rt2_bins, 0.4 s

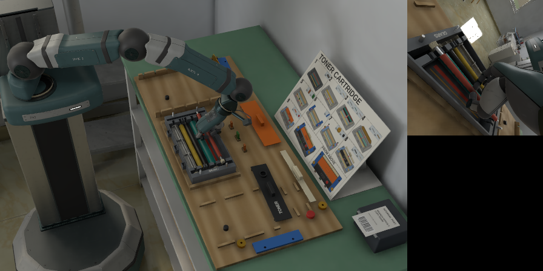R 277 511 62, -26 11 -96, -2 -99 -11, 1, tips 18 34 107, 20 56 108, 7 45 63. Base. Camera 1509 44 1386, -66 24 -71, 34 94 0

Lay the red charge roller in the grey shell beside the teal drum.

0 128 127 127 126 128 126 255 128 128 128 128 128 128 128 128 128 128 128 128
